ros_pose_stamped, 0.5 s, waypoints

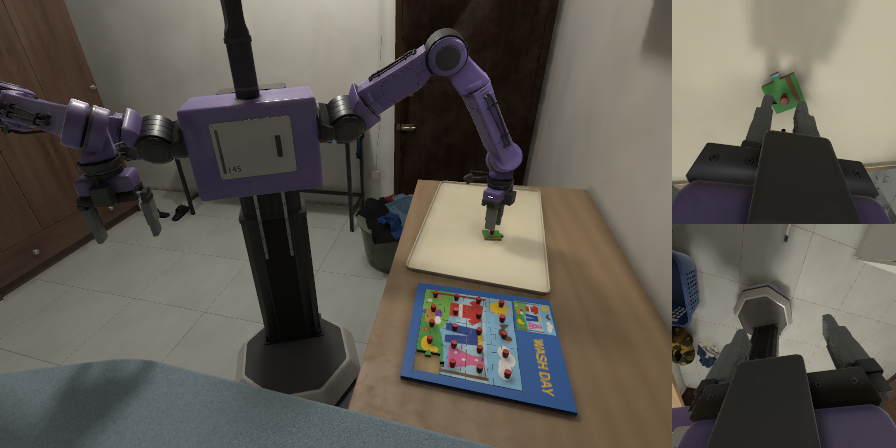R 381 -248 295, 0 0 -100, 0 -100 0, 94. L 165 666 51, 0 0 -100, 60 -80 0, 30. Base. Camera 1068 89 649, -86 9 -50, 15 99 -7
right_pose: {position: {x: 0.3812, y: -0.2482, z: 0.2949}, orientation: {x: -1.000, y: 0.001, z: 0.000, w: 0.000}}
right_gripper: {position: 0.0940}
left_pose: {position: {x: 0.1649, y: 0.6664, z: 0.0508}, orientation: {x: -0.949, y: -0.316, z: 0.000, w: 0.002}}
left_gripper: {position: 0.0299}
base: {forward: 0.0000, left: 0.0000, turn_left: 0.000}

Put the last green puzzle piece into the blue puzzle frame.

right_pose: {position: {x: 0.3813, y: -0.2484, z: 0.2948}, orientation: {x: -1.000, y: 0.000, z: 0.000, w: 0.000}}
left_pose: {position: {x: 0.1674, y: 0.6676, z: 0.0279}, orientation: {x: -0.949, y: -0.316, z: 0.000, w: 0.002}}
base: {forward: 0.0001, left: -0.0001, turn_left: 0.000}
